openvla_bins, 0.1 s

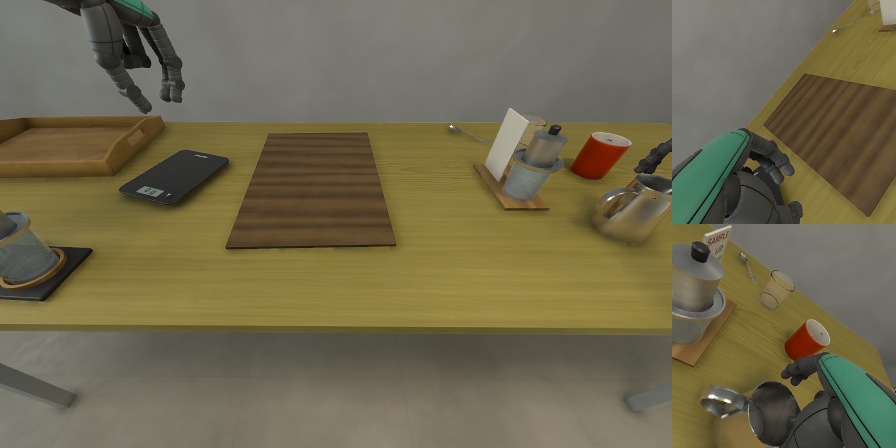R 593 -74 466, 0 73 69, 18 -67 72, 92, tips 15 -7 124, 24 100 125, 6 100 125, -10 40 66, -21 39 59. L -234 -167 339, 1 73 69, -34 65 -68, 27, tips 15 -25 125, 23 -68 126, 6 -67 126, -10 -40 66, -22 -39 59. Base. Head 0 24. Camera 530, 0 -73 -68

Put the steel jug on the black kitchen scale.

128 131 131 128 128 128 244 128 128 128 128 128 128 128 128 128 128 128 128 128 128 128 128 128 128 128 128 128 73 128 128 128 128 128 128 128 128 128 128 128 128 128 128 128 128 128 128 128 128
